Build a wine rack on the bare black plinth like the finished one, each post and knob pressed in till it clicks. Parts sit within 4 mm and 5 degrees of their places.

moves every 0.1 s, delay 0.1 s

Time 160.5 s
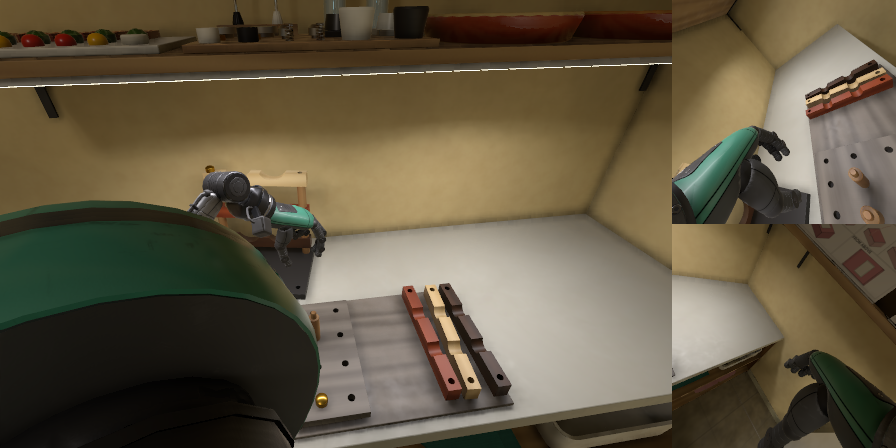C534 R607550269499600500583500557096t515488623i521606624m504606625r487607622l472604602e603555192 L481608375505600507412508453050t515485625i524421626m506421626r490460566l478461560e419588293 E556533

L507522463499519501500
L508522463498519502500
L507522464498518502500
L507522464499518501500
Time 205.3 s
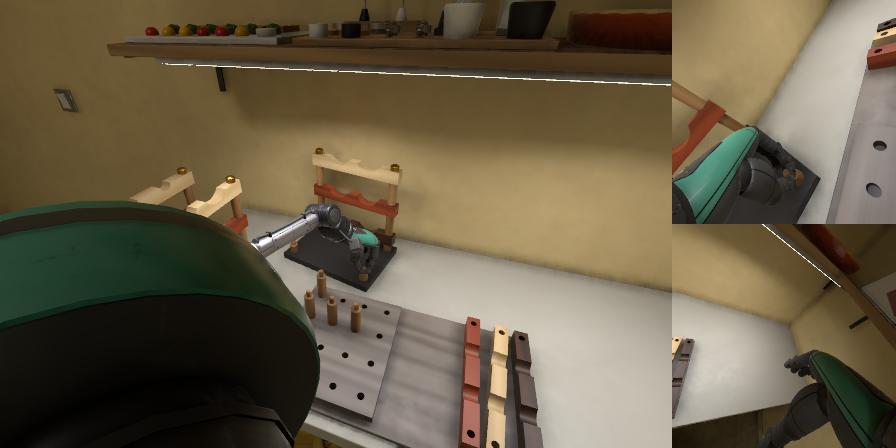C534 R607550269499600500583501557096t515488623i521606624m504606625r487607622l472604602e603555192 L516641406503600502415503448003t516466624i524449625m506447625r490457556l478459551e446581326 E556533

hold
hold
hold
hold
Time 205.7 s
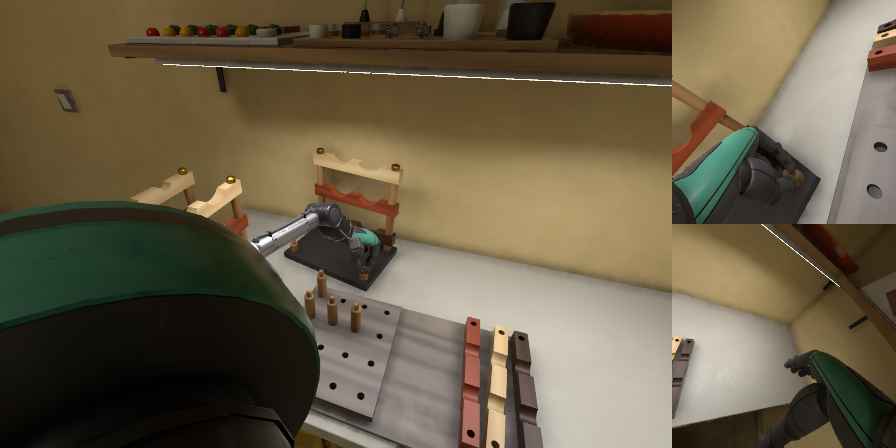C534 R607550269499600500582500557096t515488623i521606624m504606625r487607622l472604602e603555192 L517640406503600502415503448003t515466624i523449625m506447625r490457556l478459551e446581326 E556533

L500501499t500491498i499503499m500505498
Lt500499500i500501500m500501500
L501492499t500501500i500499500m500499500
L504482496500501500500i500498500m500498500
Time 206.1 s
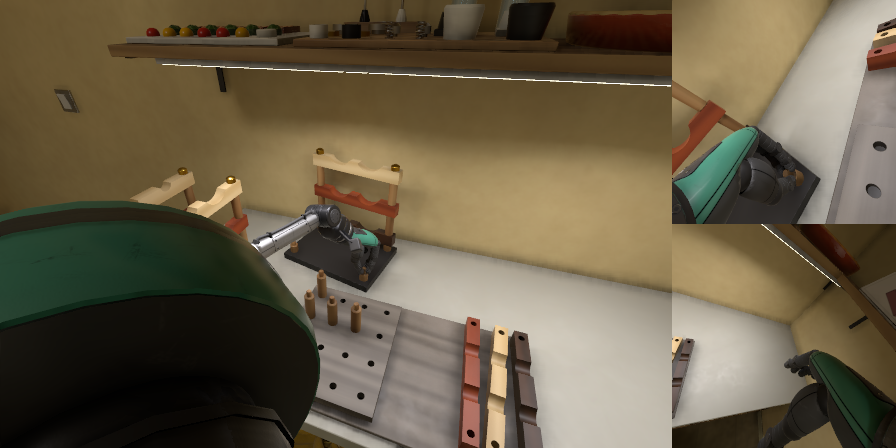C534 R607550269499600500583500557096t515488623i521606624m504606625r487607622l472604602e603555192 L517641406503600502415504448004t515467625i523449625m506447626r490457556l478459551e446581326 E556533

L514486482500505500500t500501499i500497499m500498499
L525496469499510501500t500505500i500489500m500491500r500501502l500500501
L532501462499512500500t500511500i500485500m500486500r500502506l500501503
L534501460500513500500t500508500i500487501r500502504
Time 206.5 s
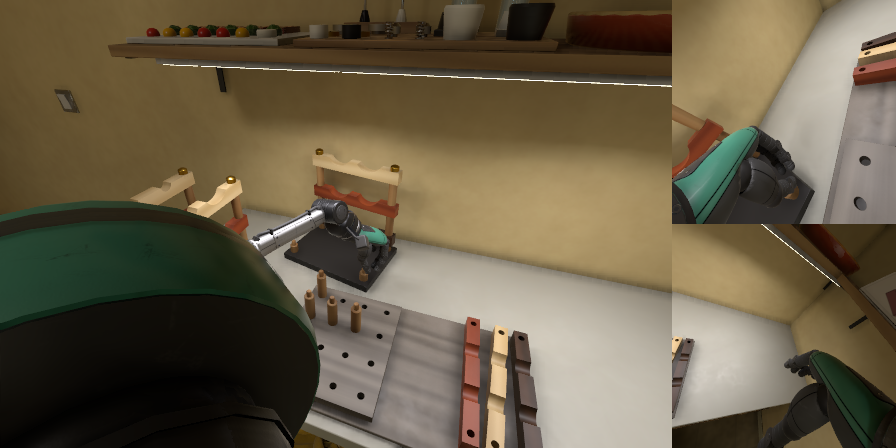C534 R608550269499600500583500557096t515488623i521606624m504606625r487607622l472604602e603555192 L523636399503600502411503454010t515469624i523445625m506443625r490457556l478459551e445580326 E556533

L534502460500514500500t500503500r500503504l501502505
L534501460499514500500r500502504l501500503
L534501460499513500500l500499503
L535501460500513499500l500500502
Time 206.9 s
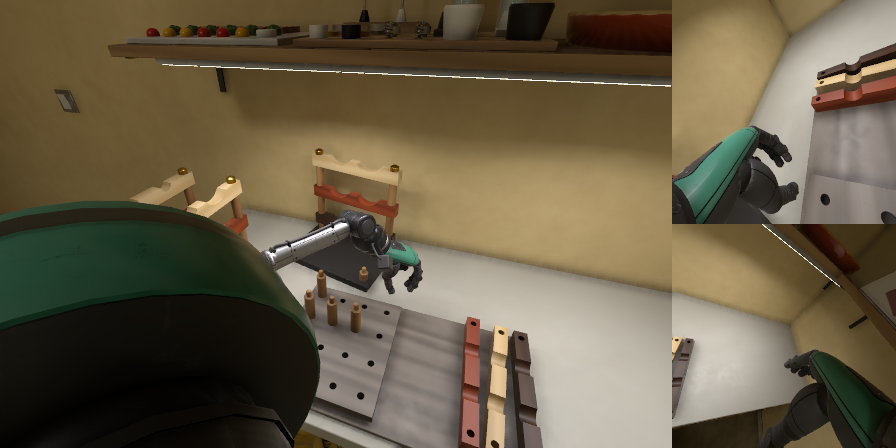C534 R607550269499600500583500556096t515488623i521606624m504606625r487607622l472604602e603555192 L538637381503600501404503474029t515476624i523432625m506432625r490460562l478460556e447583325 E556533

L534501460500513500500r500500502
L534501460499513500500r500499502l501501502
L534501461499513499500
L534501460500513499500
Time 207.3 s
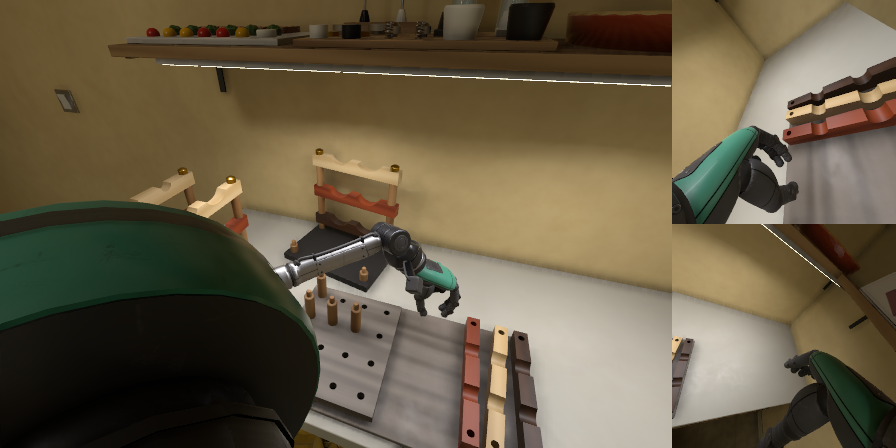C534 R607550269499600500583500556096t515488623i521606624m504606625r487607622l472604602e603555192 L553637364503600500400503493028t515475624i523432625m506432625r490460565l478460558e454587324 E556533

L534500460500513500500
L534500460500513500500
L535501460500513500500
L534501461499513500500
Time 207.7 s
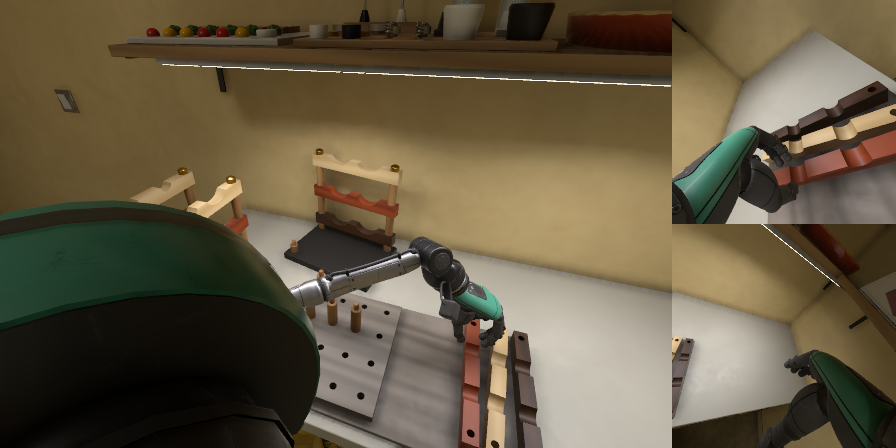C534 R607550269500600500583500556096t515488623i521606624m504606625r487607622l472604602e603555192 L568637346503600500401503513028t515475624i523432625m506432625r490460566l479460559e465591322 E556533

L532501464499512499500
L528501467500511499500
L520503476500508500500
L512505486500505500500
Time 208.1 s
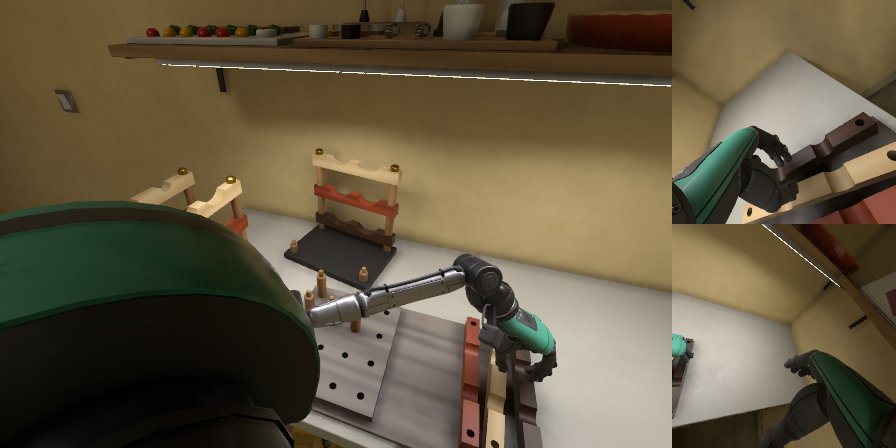C534 R607550269499600500583500556096t515488623i521606624m504606625r487607622l472604602e603555192 L582638330503600499405503532028t515475624i523432625m506431625r490460566l479460559e478593320 E556533

L505503494
L501501498
hold
hold
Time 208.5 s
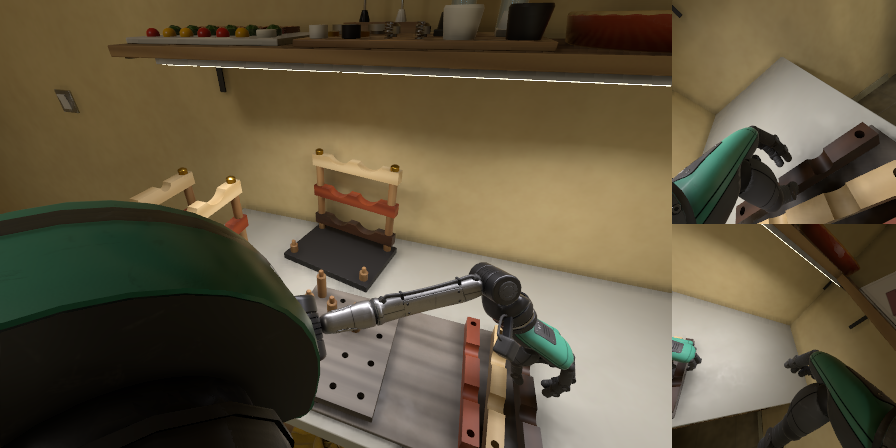C534 R607550269499600500583500557096t515488623i521606624m504606625r487607622l472604602e603555192 L586639326503600499407503536028t515475624i523432625m506431625r490460566l479460559e481594318 E556533

L499505500t500502500i500497500m501498500
L498510500500500499500
L498511500
L499508500
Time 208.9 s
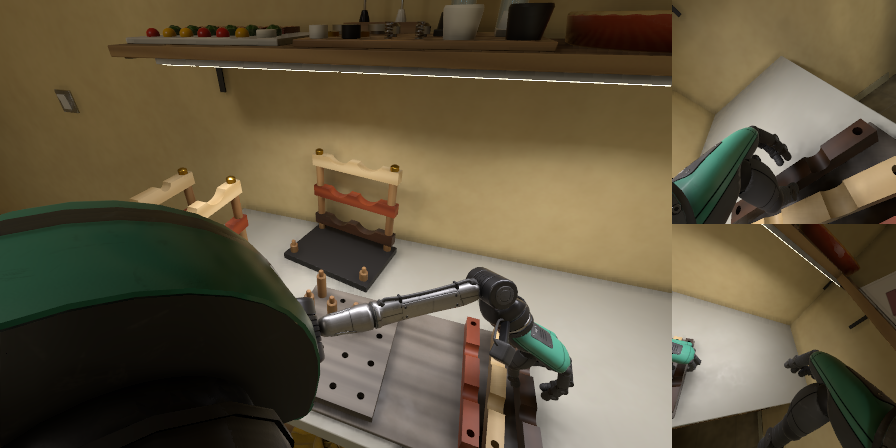C534 R607550269499600500583500557096t515488623i521606624m504606625r487607622l472604602e603555192 L585642326504600499407504536032t515477624i523430625m507430625r490460566l479460559e481594318 E556533

L502504499
L504501498
L503501499
L501503500t500499500
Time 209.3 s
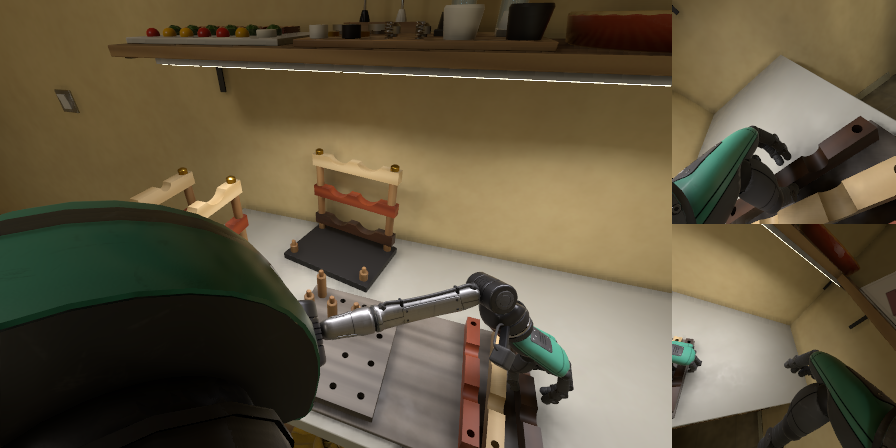C534 R607550269499600500583500556096t515488623i521606624m504606625r487607622l472604602e603555192 L586644326504600499407504536033t515478624i523429625m507430625r490460566l479460559e481595317 E556533

hold
hold
hold
Lt500495500i500505500m500505500
hold
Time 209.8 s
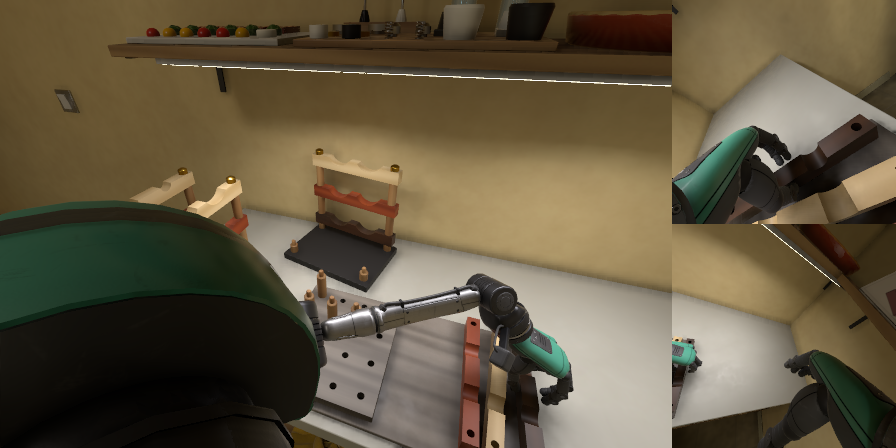C534 R607550269499600500583500557096t515488623i521606624m504606625r487607622l472604602e603555192 L586645326504600499407504536032t515477624i523430625m507430625r490460566l479460559e482595317 E556533

Lt499500500i500505500m500505500
Lt500502500i500506500m500506500
Li500506500
Li500506500m499500500
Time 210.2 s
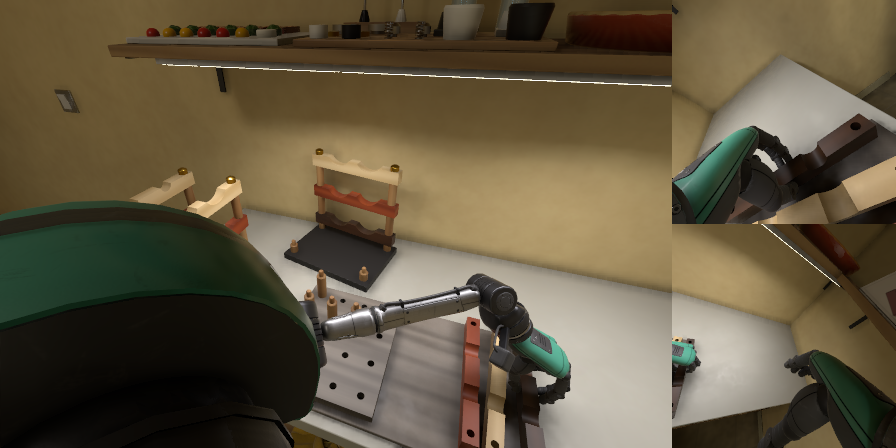C534 R607550269499600500583500557096t515488623i521606624m504606625r487607622l472604602e603555192 L586645326504600499407504536025t515476625i524436626m507436626r490460566l479460559e482595317 E556533

Lt500494499i500501499m499501499
Lt501486497i499503498m499505498r500500498l500500498
Lt502480495i499506497m500508497r500500497
Li499508497r500500497l501500497
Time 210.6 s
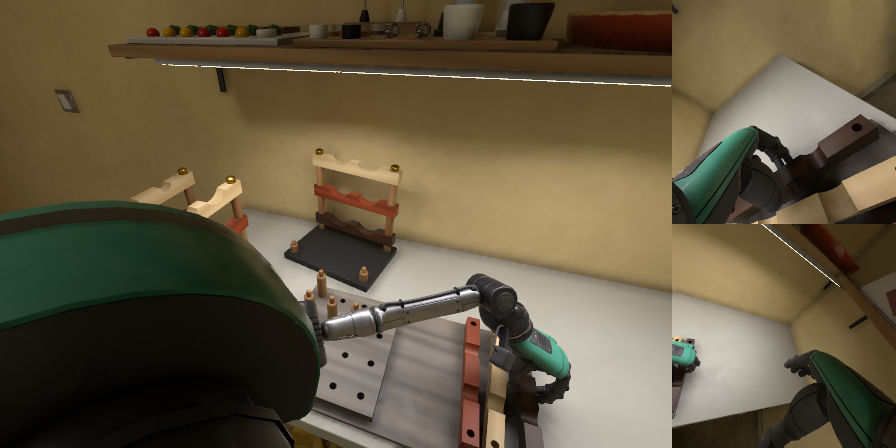C534 R607550269499600500583500557096t515488623i521606624m504606625r487607622l472604602e603555192 L586645326504600499407504536022t515474624i524437625m506437625r490460565l479460558e482595317 E556533

L500500499i499509497m500509496r500500497
Lr500500497l501499498
L500499500r500500497l500500498
L500497500r500500497l500500498
L500492500
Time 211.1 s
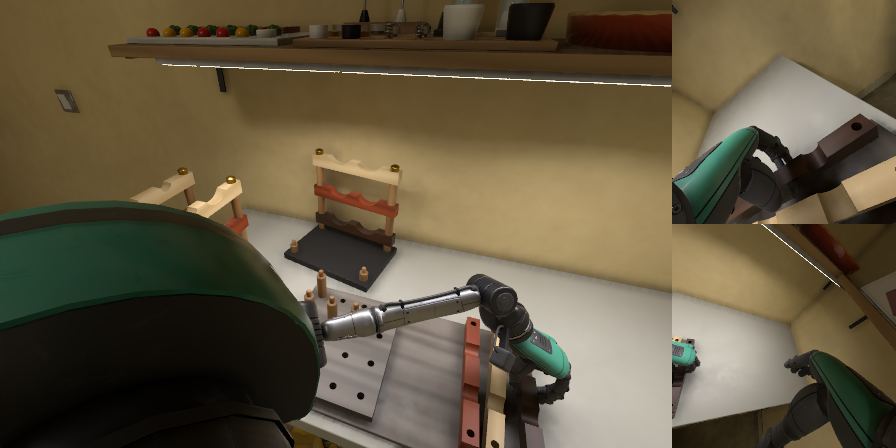C534 R607550269499600500583500557096t515488623i521606624m504606625r487607622l472604602e603555192 L586645326504600499407504536021t515474624i524438625m506438625r490460560l479460555e482595317 E556533

L500484500t501483495r500499497l500499498
L499478501
L496474503
L488476512499497500500r499499499l500499498
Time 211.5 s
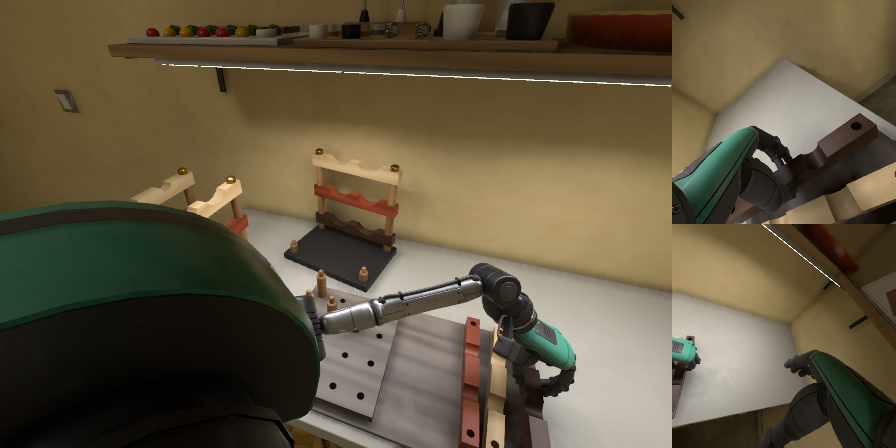C534 R607550269499600500583500557096t515488623i521606624m504606625r487607622l472604602e603555192 L586636327504600499407504536021t515474624i524438625m506438625r490459557l479459553e480593319 E556533

L475482525499492500500
L466488535500488500500
L462491539500486500500r500499499
L462493539500484501500
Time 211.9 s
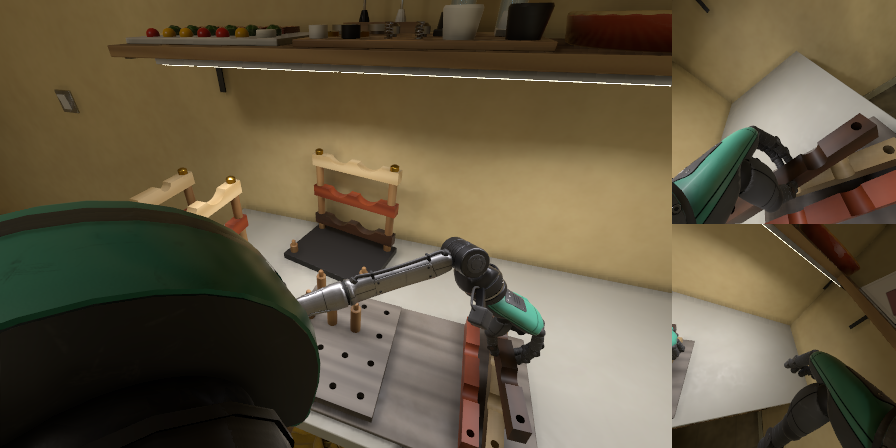C534 R607550269499600500582500557096t515488623i521606624m504606625r487607622l472604602e603555192 L575631338504600499403504523021t515474624i524438625m506438625r490458557l478458551e471591322 E556533

L462495538500483501500
L463496538500483500500
L463496539500482500500
L462496539500482501500
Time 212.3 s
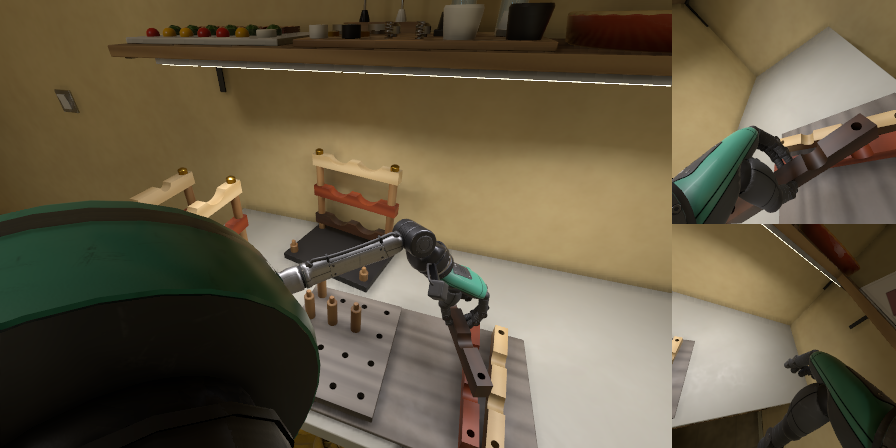C534 R607550269499600500582500557096t515488623i521606624m504606625r487607622l472604602e603555192 L558629355504600500400504497021t515474624i524438625m506438625r490458556l478458551e456587324 E556533

L462496539501483501500
L462496539501483501500
L463496539500482500500
L463497538500482500500
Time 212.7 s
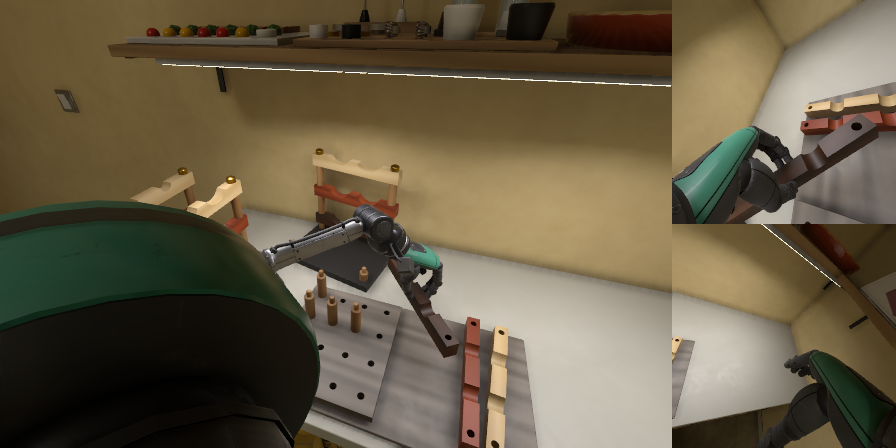C534 R607550269499600500582500557096t515488623i521606624m504606625r487607622l472604602e603555192 L541627373504600501405504470021t515474624i524438625m506438625r490458556l478458551e444582324 E556533

L462498539500482501500
L462499539500482501500
L462499539501482500500
L462500539501482500500
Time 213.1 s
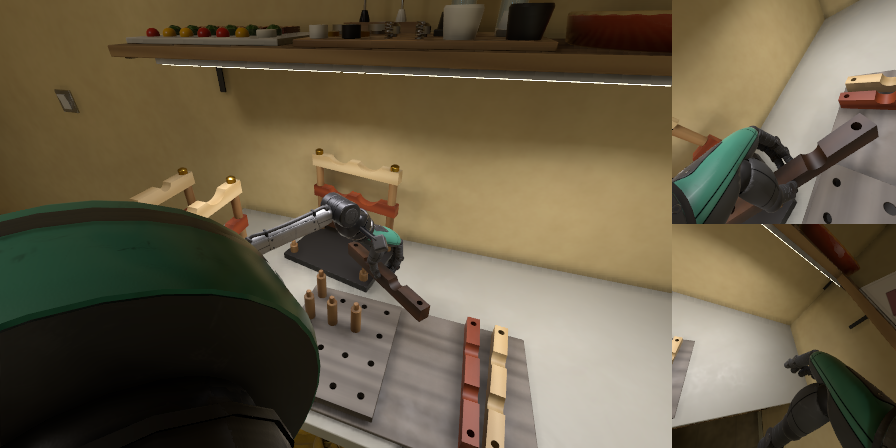C534 R607550269499600500583500557096t515488623i521606624m504606625r487607622l472604602e603555192 L524627390503600501416504445021t515474624i524438625m506438625r490458556l478458551e437578323 E556533

L462500539500482501500
L463500539500483501500
L463500539501484501500
L464501538501486501500
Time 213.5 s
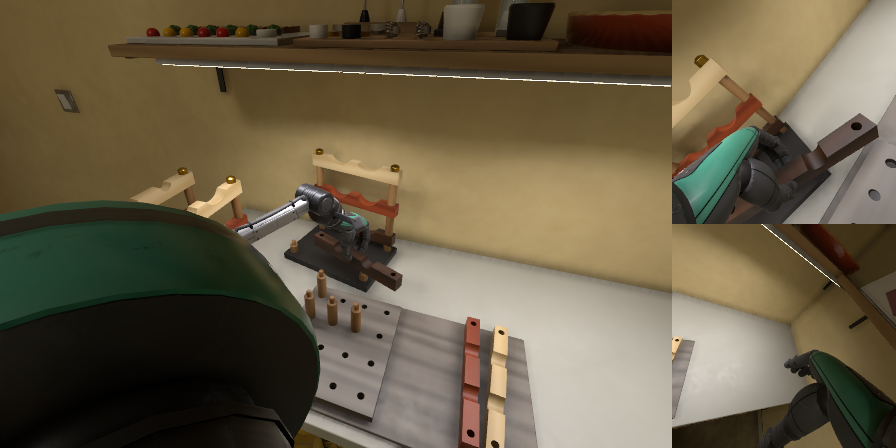C534 R607550269499600500583500557096t515488623i521606624m504606625r487607622l472604602e603555192 L507627407503600502434503425021t515474624i524438625m506438625r490458556l478458551e436577323 E556533

L466503536500489500500
L473504529500493500500
L482506518501496501500
L490506509501497501500
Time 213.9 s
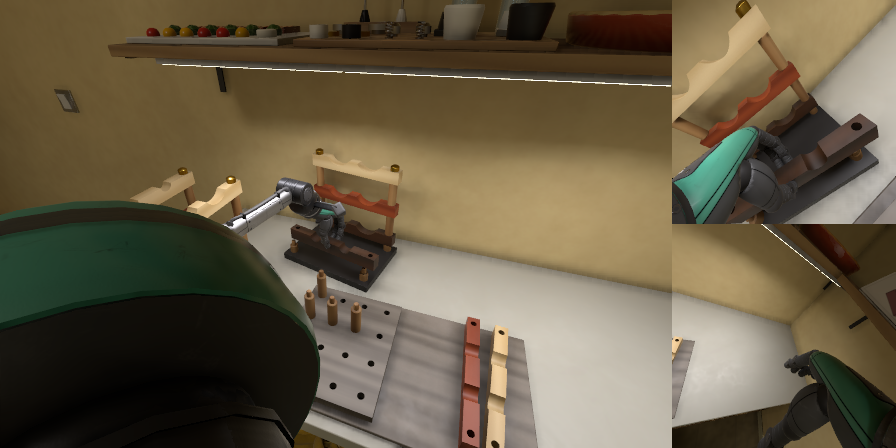C534 R607550269499600500583500557096t515488623i521606624m504606625r487607622l472604602e603555192 L493630422502600503446503416021t515474624i524438625m506438625r490458556l478458551e439575326 E556533

hold
L500500500500500500500
hold
hold
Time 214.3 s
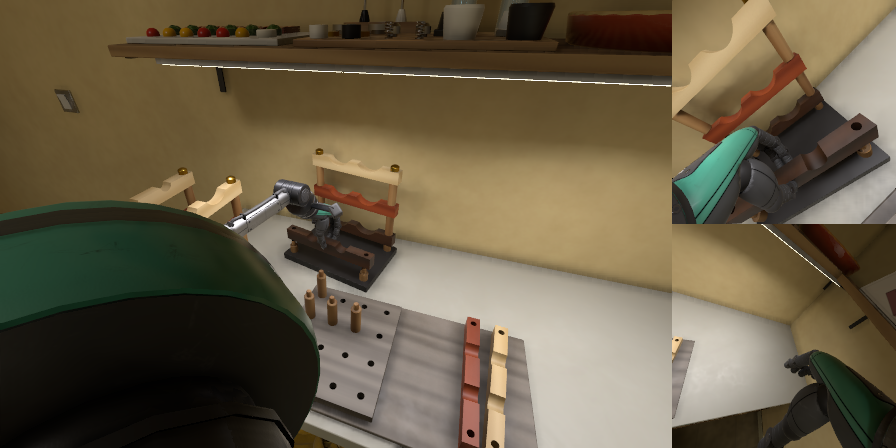C534 R607550269499600500583500556096t515488623i521606624m504606625r487607622l472604602e603555192 L492630423502600503447503415021t515474624i524438625m506438625r490458556l478458551e440576327 E556533

L498500499
L496502499501500500500
L497503499
L499503499
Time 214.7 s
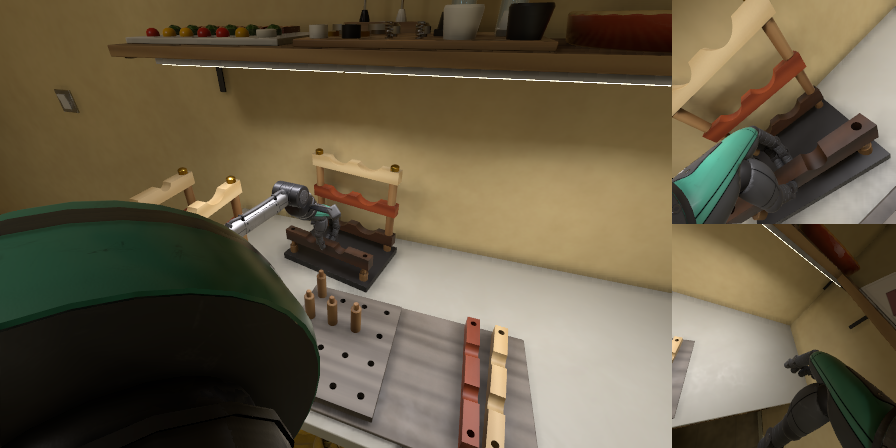C534 R607550269499600500583500557096t515488623i521606624m504606625r487607622l472604602e603555192 L491631422501600503447504415021t515474624i524438625m506438625r490458556l478458551e439576326 E556533

L500503500
L500505500
L500506500
L500507500
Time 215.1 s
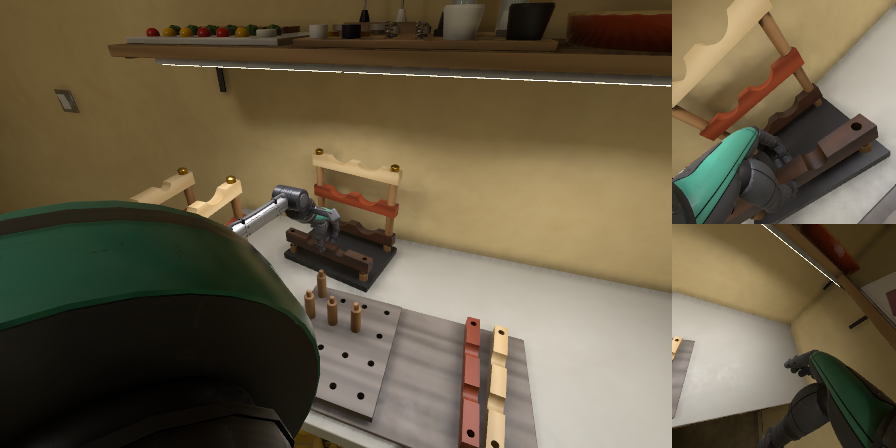C534 R607550269499600500583500557096t515488623i521606624m504606625r487607622l472604602e603555192 L491634422502600504447504415021t515474624i524438625m506438625r490458556l478458551e440577326 E556533

L500507500i499508498r500499500
L500507500
hold
hold
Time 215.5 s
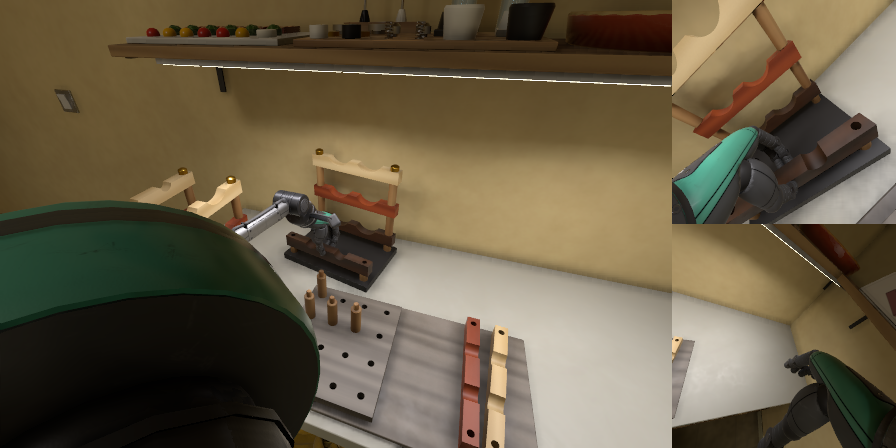C534 R607550269499600500583500557096t515488623i521606624m504606625r487607622l472604602e603555192 L491636423502600504447504415021t515474624i524438625m506438625r490457556l478458551e441578326 E556533

L500501500t501487497i499506499m499506498
Lt500496499i500502499m500502499
Lt500501500i500499500m500499500
Lt500501500i500499500
L500500500t500502500i500498500m500498500
Lt500502500i500498500m500498500
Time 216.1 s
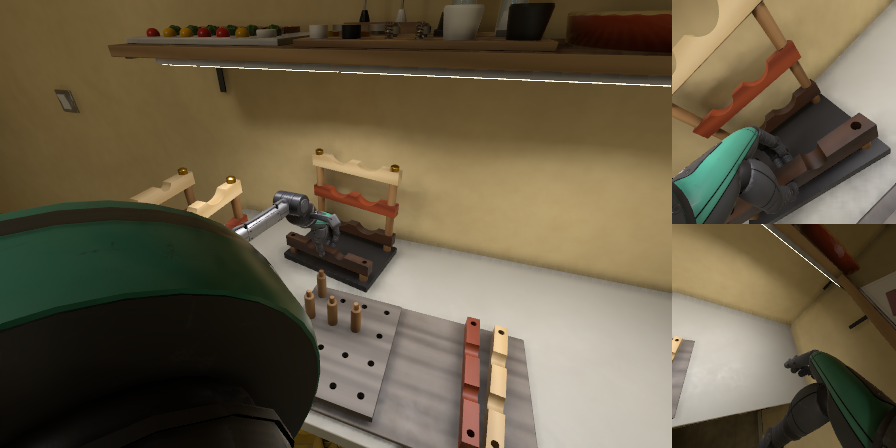C534 R607550269499600500583500557096t515488623i521606624m504606625r487607622l472604602e603555192 L491637423502600504447504415025t515476624i524436626m506436625r490457556l478458551e441578326 E556533

Lt500503500i500496500m500496500
hold
Lt500501500i500495500m500496500r500500503l500501501
Lt500498500m500497500r500501504l501502505
L500498500i499498500r500504505l500502504
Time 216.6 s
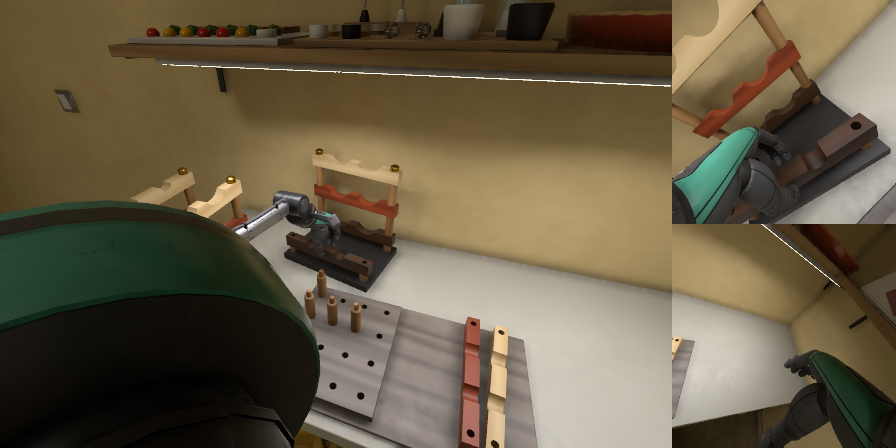C534 R607550269499600500583500556096t515488623i521606624m504606625r487607622l472604602e603555192 L491637423502600504447504415032t515479624i524432626m506432625r490457557l478459551e441578326 E556533

L500490499r500502506l501502504
L501481497r500500504l501502503
L505478484500502501500r500499503
L509479471500505501500r500500502l500500502
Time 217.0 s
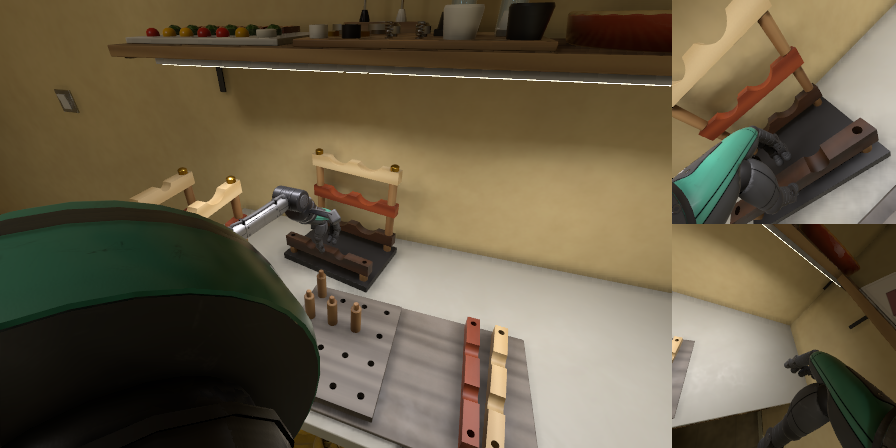C534 R607550269499600500583500557096t515488623i521606624m504606625r487607622l472604602e603555192 L491632422502600504447504415032t515477624i523430626m506430625r490460564l479462556e439576325 E556533

L511482461500506500500
L513484457499507499500
L513487455499507500500r500500501l500499501
L514490454499507500500
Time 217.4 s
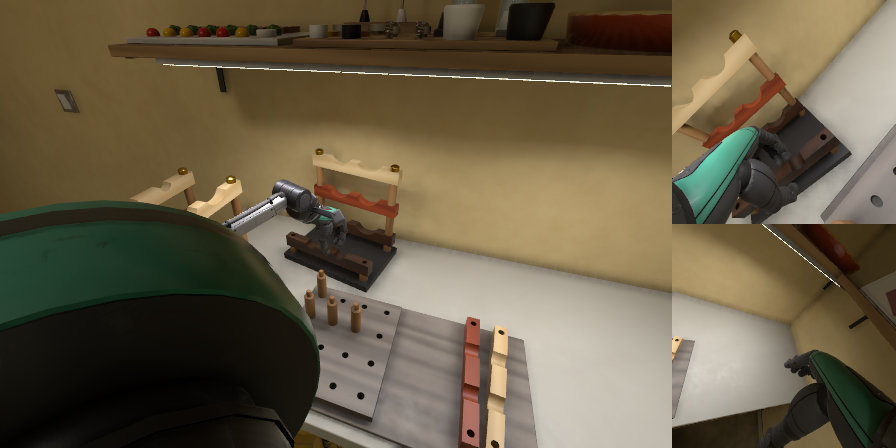C534 R608550269499600500583500557096t515488623i521606624m504606625r487607622l472604602e603555192 L497624405502600504439504421032t515477624i523430626m506430625r490460565l479462558e427577317 E556533

L514493453499508500500
L514496453499508500500
L514498453499508500500e489504482
L514499454499508500500e490502484
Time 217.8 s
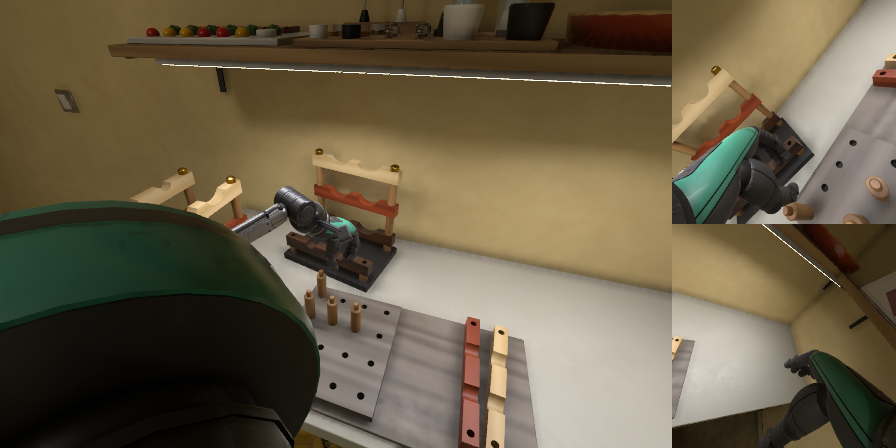C534 R607550269499600500583500557096t515488623i521606624m504606625r487607622l472604602e603555192 L502621387502600504431504427032t515477624i523430626m506430625r490460566l478461559e423580310 E556533

L513499458499507500500
L511501463499506500500
L508503474499504500500
L505505485499503500500
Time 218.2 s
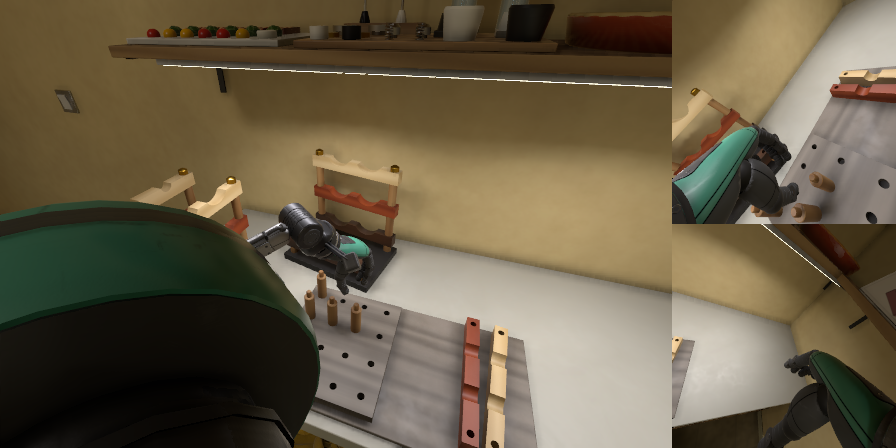C534 R608550269499600500582500557096t515488623i521606624m504606625r487607622l472604602e603555192 L508621369502600503424504435032t515477624i523430626m506430625r490460566l478461559e419581303 E556533

L502504493
hold
hold
hold
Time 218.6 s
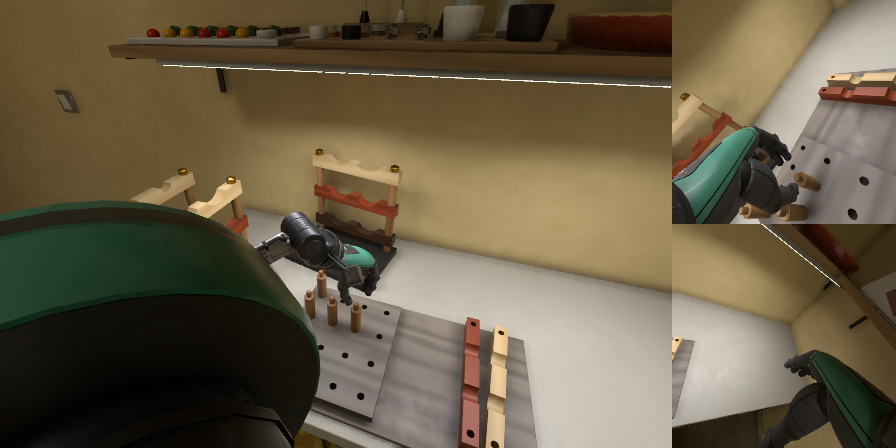C534 R608550269499600500583500557096t515488623i521606624m504606625r487607622l472604602e603555192 L509622364502600502422503437032t515477624i523430626m506430625r490460566l478461559e419582302 E556533

L499506499t500496500i500505500m500505500
L497514498499500499500
L497515498t500496500i500506500
L498512500t500496500i500506500m500505500
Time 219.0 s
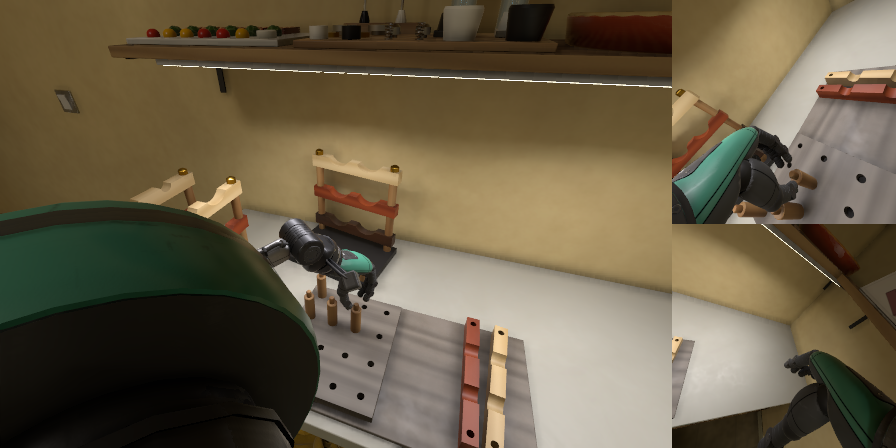C534 R608550269499600500583500557096t515488623i521606624m504606625r487607622l472604602e603555192 L509626364503600501423503437024t515473624i523434626m506434625r490460566l478461559e418582300 E556533

L500508500i500506500
L500504500t500496500i500506500m500505500
Lt500496500i500506500m500505500
L500500500t500496500i500506500m500505500
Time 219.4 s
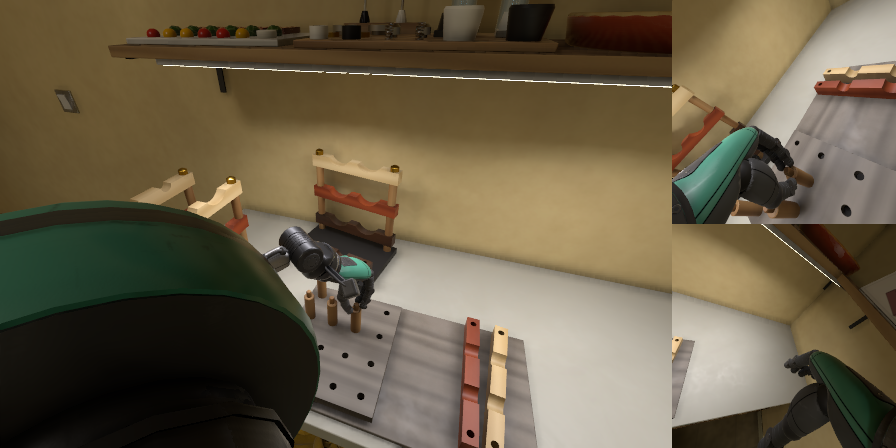C534 R608550269499600500583500556096t515488623i521606624m504606625r487607622l472604602e603555192 L508629364503600501422503437014t515469624i524441626m506440625r490460566l478461559e418583299 E556533

Lt500496500i500506499m500505500
Lt500496500i500506499m500505500
Lt499500500m500505500
L500499500t500497499i500501499m500501499r500500499
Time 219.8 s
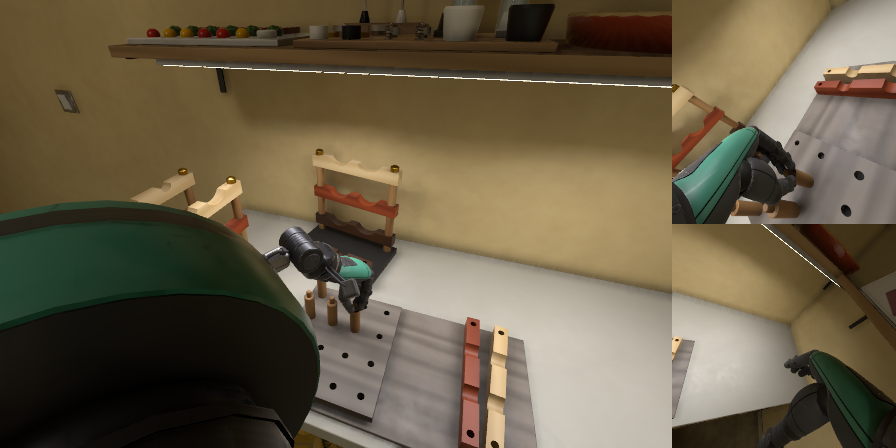C534 R608550269499600500583500557096t515488623i521606624m504606625r487607622l472604602e603555192 L509629364503600501422503437005t515467625i524448625m506445626r490460566l478461559e419583299 E556533

L500499500t500493498i499501499m500501498r500500497l501500498
L500499500
L500498500t501493498i499503500m500503499r500500497l501500497
L500497500r500500497
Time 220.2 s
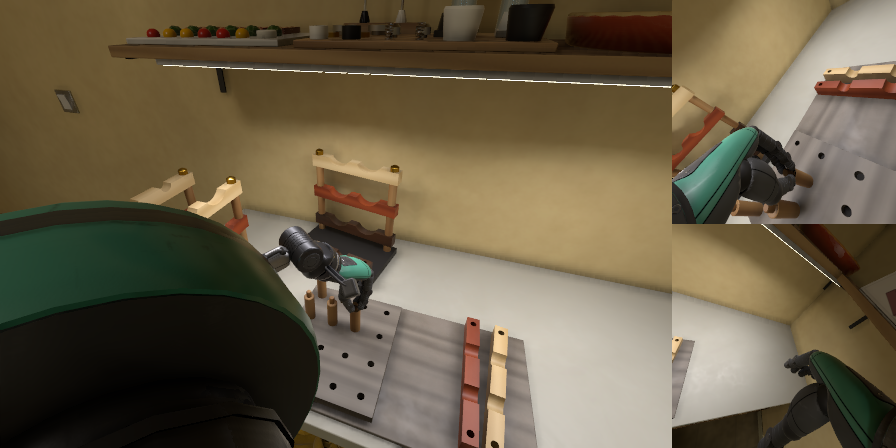C534 R608550269499600500583500557096t515488623i521606624m504606625r487607622l472604602e603555192 L509629364503600501423503437005t515465624i524447625m507444625r490460564l479461557e418583299 E556533

L500496500m499504499r500500497l500500498
L500491500t500495499l500499498
L500483500
L498476504500499500500r500499498l500499499
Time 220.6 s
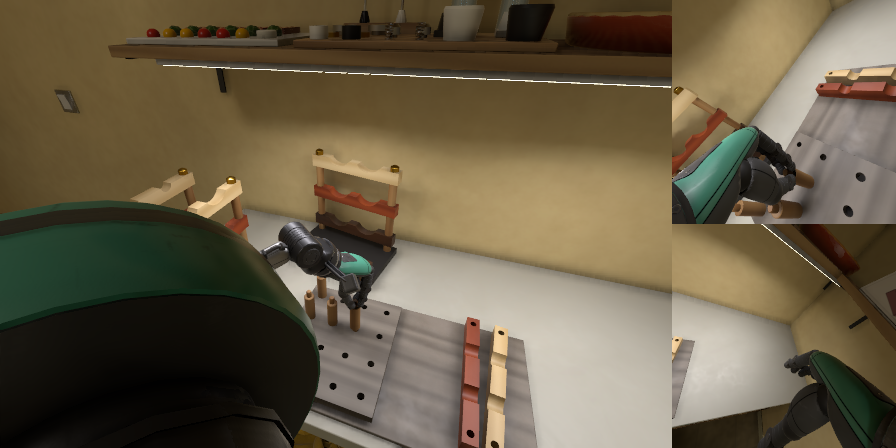C534 R608550269499600500583500557096t515488623i521606624m504606625r487607622l472604602e603555192 L509625364503600501423503437004t515465624i524448626m506445625r490460561l479460554e418582300 E556533

L494472509500497500500
L490466516500496500500
L487462523500494500500
L484465530500492501500
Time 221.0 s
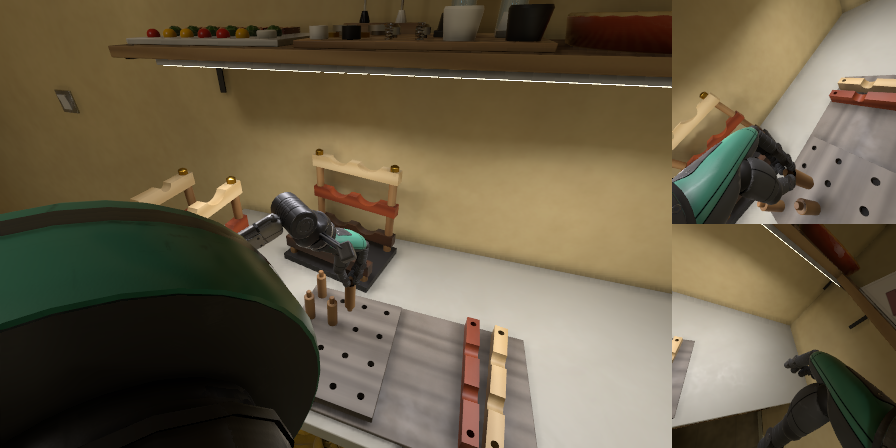C534 R608550269499600500583500557096t515488623i521606624m504606625r487607622l472604602e603555192 L505613369503600502426504433004t515465624i524448626m506445625r490459559l479460554e418581302 E556533

L481470535500489501500e502489516
L479477539501487500500e503489516
L477484541500486500500e504491514
L476492542500486500500e505492513
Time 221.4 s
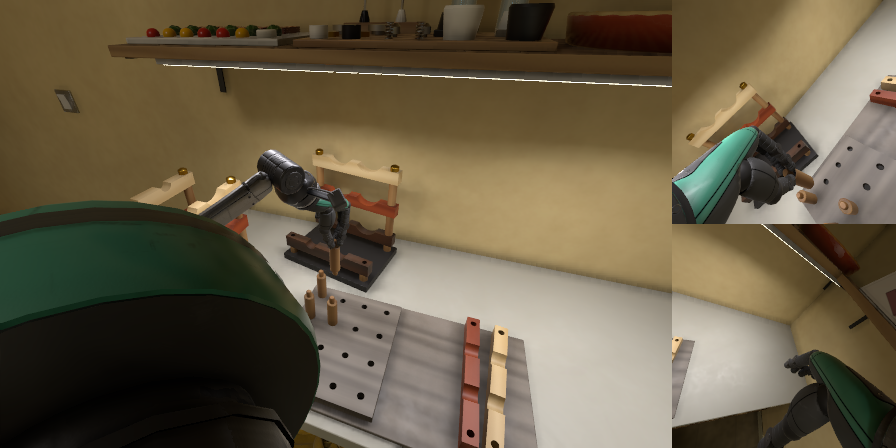C534 R607550269499600500583500556096t515488623i521606624m504606625r487607622l472604602e603555192 L496601385503600502438503421004t515465624i524448626m506445625r490459559l479460554e420576309 E556533

L476499543501486500500e506491513
L476506544501486501500
L476509544501486501500
R500500500 L476511543501487500500
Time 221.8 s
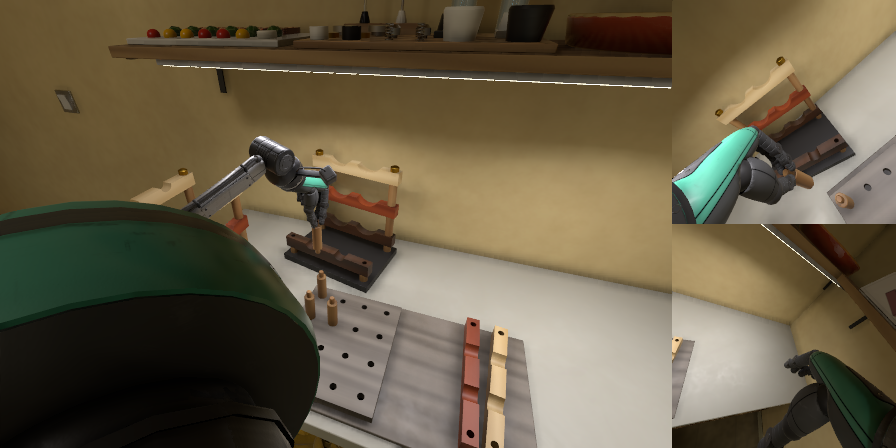C534 R608551269499600500583500557096t515488623i521606624m504606625r487607622l472604602e603555192 L486601404502600502456503410004t515465624i524448626m506445625r490459559l479460554e422573315 E556533

L476511543501487500500
L477511543501487500500
L478511543501487500500
L479510540501488501500e513477520
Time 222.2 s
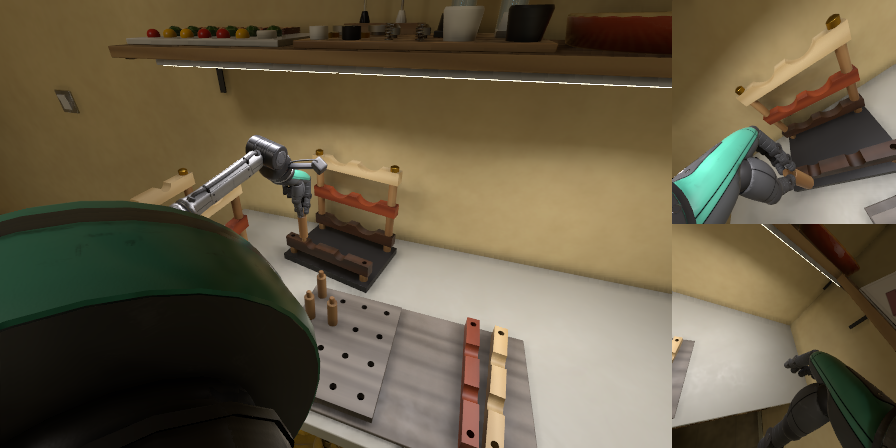C534 R607551269499600500583500556096t515488623i521606624m504606625r487607622l472604602e603555192 L475606423502600502475503403004t515465624i524448626m506445625r490459559l479460554e427568323 E556533

L481509535501489501500
L486509525501492500500
L491508515501495500500
L496506506
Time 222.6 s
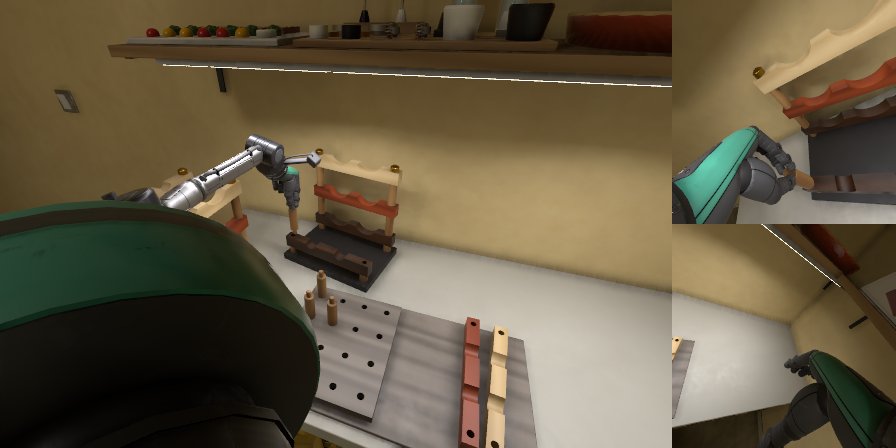C534 R607550269499600500583500556096t515488623i521606624m504606625r487607622l472604602e603555192 L467609436501600503489503401004t515465624i524448626m506445625r490459559l479460554e433559331 E556533

L499502502
hold
hold
hold
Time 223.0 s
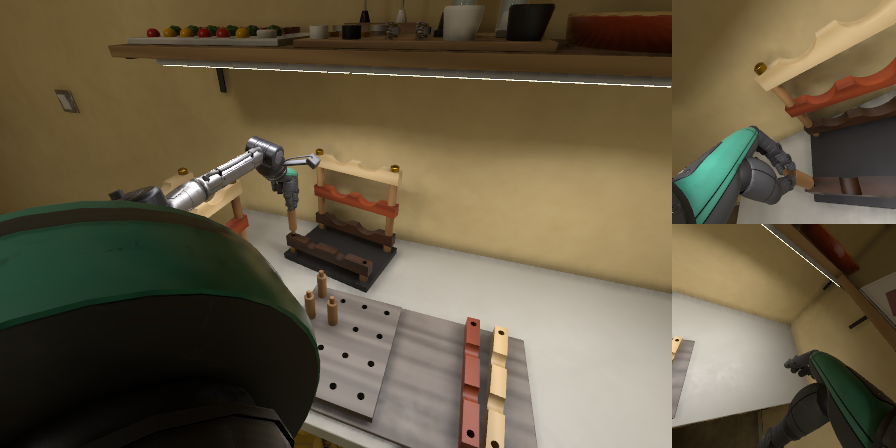C534 R607550269499600500583500557096t515488623i521606624m504606625r487607622l472604602e603555192 L467610437500600503490503401004t515465624i524448626m506445625r490459559l479460554e435559332 E556533

hold
L501500499
hold
hold
hold
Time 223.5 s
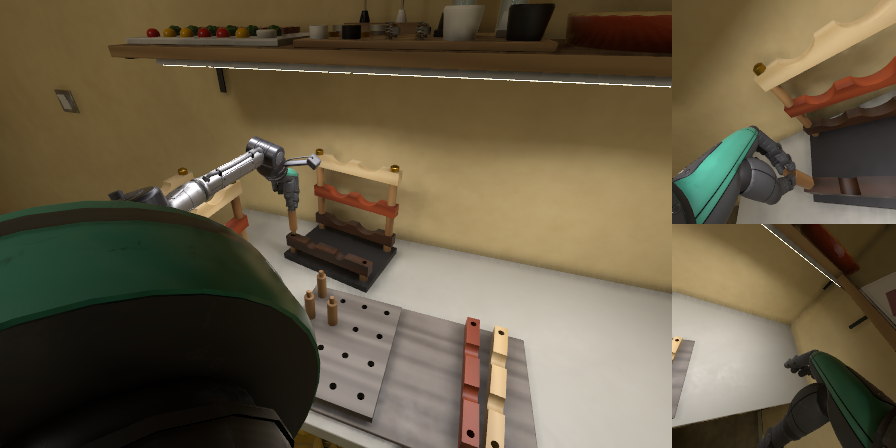C534 R607550269499600500583500557096t515488623i521606624m504606625r487607622l472604602e603555192 L467611437500600504490504401004t515465624i524448626m506445625r490459559l479460554e435559332 E556533

L499501500
L497502501
L498503501
L499503501
L500504500
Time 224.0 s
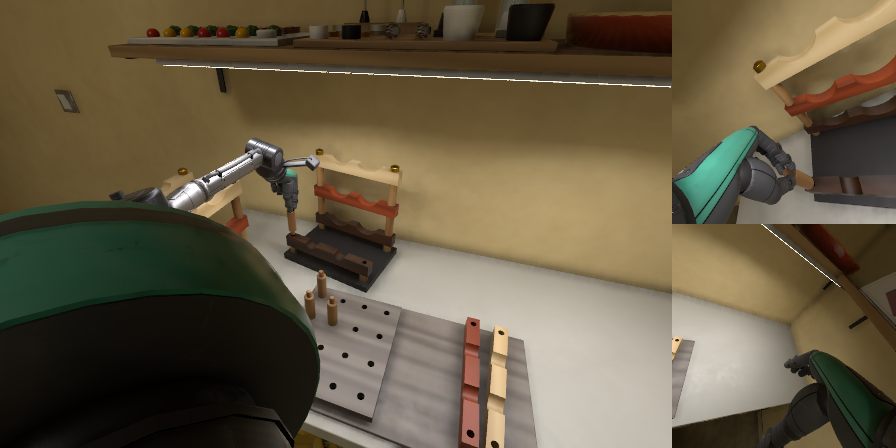C534 R607550269499600500583500557096t515488623i521606624m504606625r487607622l472604602e603555192 L466612437500600503490503401004t515465624i524448626m506445625r490459559l479460554e435559332 E556533

L500505500t499495498r499499500
L500506500
L499505500
L500503499
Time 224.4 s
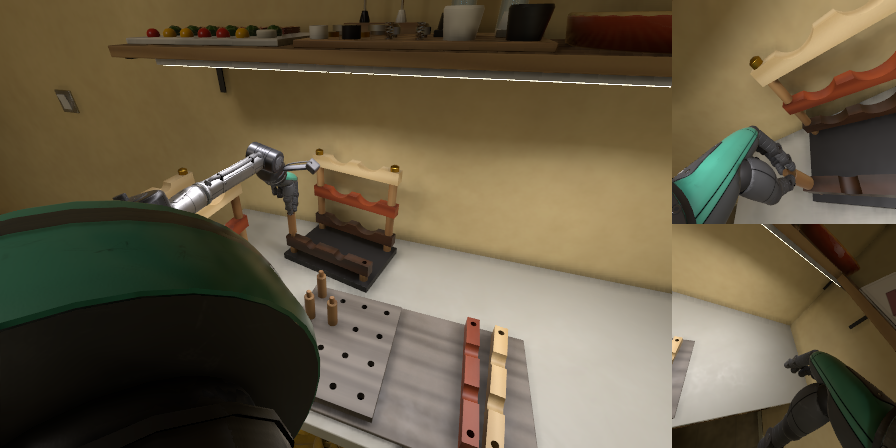C534 R607550269499600500583500557096t515488623i521606624m504606625r487607622l472604602e603555192 L466614438500600503490503401004t515465624i524448626m506445625r490458559l479460554e436560332 E556533

L500501499
hold
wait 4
L499499500
hold
